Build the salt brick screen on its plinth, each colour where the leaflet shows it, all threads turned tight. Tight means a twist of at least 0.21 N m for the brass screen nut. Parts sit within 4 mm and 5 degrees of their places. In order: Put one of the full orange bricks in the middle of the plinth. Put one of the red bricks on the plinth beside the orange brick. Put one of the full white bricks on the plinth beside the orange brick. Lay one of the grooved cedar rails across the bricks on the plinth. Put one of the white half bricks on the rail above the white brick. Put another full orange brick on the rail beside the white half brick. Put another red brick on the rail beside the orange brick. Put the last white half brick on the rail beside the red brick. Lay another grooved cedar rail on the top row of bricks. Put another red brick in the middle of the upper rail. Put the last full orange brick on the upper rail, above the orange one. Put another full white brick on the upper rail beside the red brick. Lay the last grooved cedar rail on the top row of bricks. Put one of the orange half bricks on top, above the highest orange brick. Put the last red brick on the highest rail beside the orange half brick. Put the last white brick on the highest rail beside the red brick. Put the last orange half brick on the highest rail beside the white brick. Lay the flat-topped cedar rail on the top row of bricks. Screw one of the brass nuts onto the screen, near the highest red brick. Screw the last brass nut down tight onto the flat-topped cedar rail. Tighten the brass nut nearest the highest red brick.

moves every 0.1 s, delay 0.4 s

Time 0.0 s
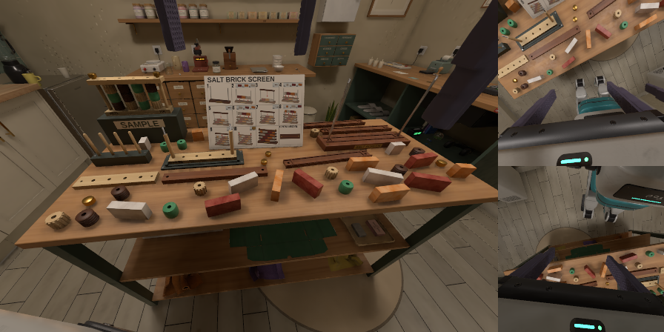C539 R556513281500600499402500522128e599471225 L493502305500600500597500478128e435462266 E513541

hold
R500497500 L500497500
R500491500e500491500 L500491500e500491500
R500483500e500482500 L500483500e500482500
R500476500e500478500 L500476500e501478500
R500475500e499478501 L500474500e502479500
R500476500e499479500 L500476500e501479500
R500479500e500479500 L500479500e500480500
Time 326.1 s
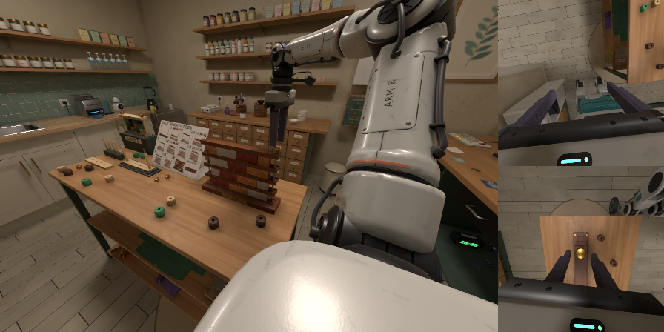C527 R523551393500600499442500418050e554482325 L423507241500600500545500589128e447466175 E437529

B506500500
B510500500
B515500500
B519500500
B523500500
B526500500
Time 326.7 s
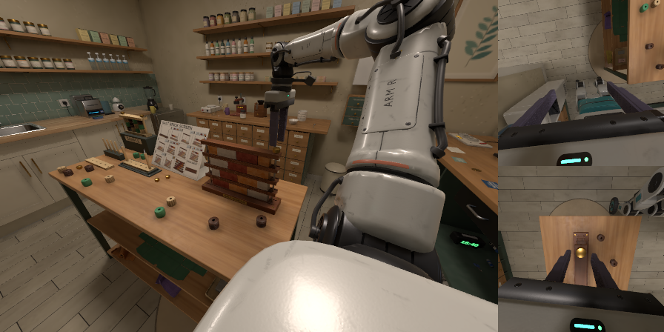C527 R522550393500600500442500418050e553482325 L423507241500600500545500589128e446466175 E437529

B530500499
B534500499
B538500500
B542500500
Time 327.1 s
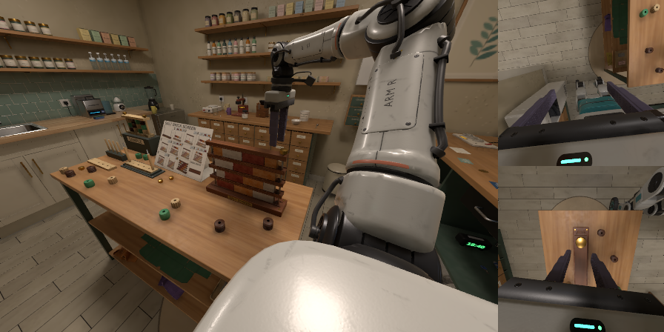C527 R523551393500600499442500418050e554482325 L423507241500600500545500589128e446466175 E437529

B545500500
B548500499
B551500499
B554500500
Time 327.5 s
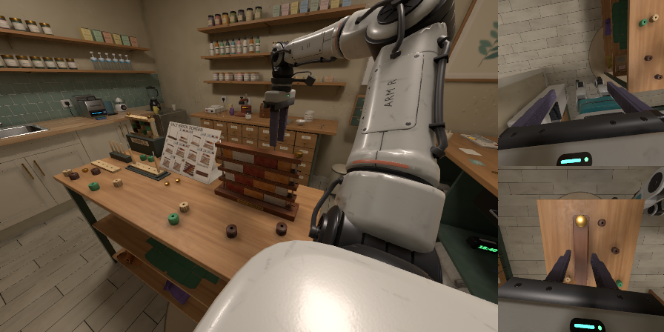C527 R523551393500600500442500418050e554482325 L423507241500600500545500589128e446466175 E437529

B557500500
B560500500
B562500499
B565500499
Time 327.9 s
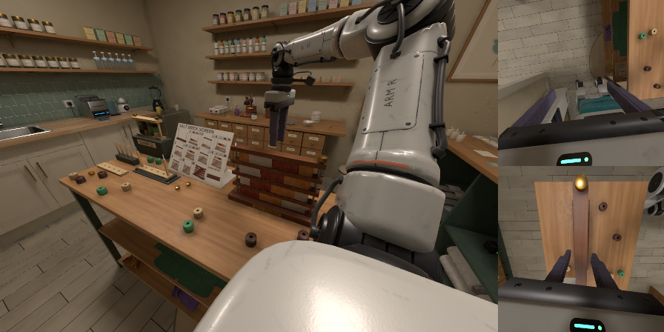C527 R523551393500600499442500418050e554482325 L423507241500600500545500589128e446466175 E437529

B567500499
B568500500
B570500500
B571500499
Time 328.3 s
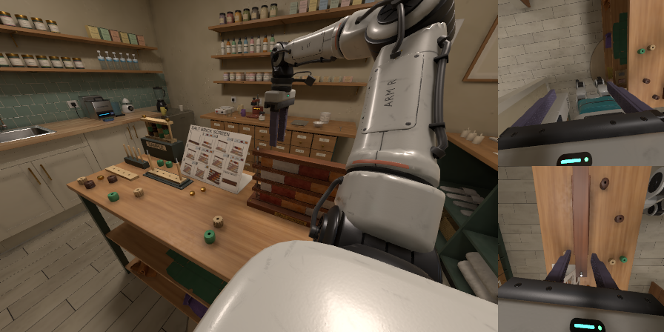C527 R523551393500600499442500418050e551482327 L423507241500600500545500589128e443466176 E437529

B573500499
B574500499
B574500500
B574500500
